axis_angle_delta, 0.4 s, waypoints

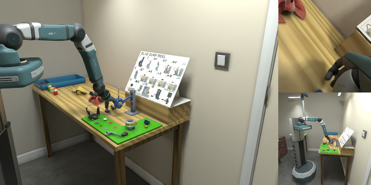R 485 415 809, 0 0 -100, 73 68 0, 17, tips 17 24 107, 17 69 108, 6 44 75. Base. Camera 419 -990 1391, 17 94 -30, 98 -18 0

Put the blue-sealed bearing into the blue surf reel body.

position: 0.2 0.2 -0.8; gripper: 1.7; thumb: 0.0 0.0 0.0; index: 0.0 0.0 0.0; middle: 0.0 0.0 0.0
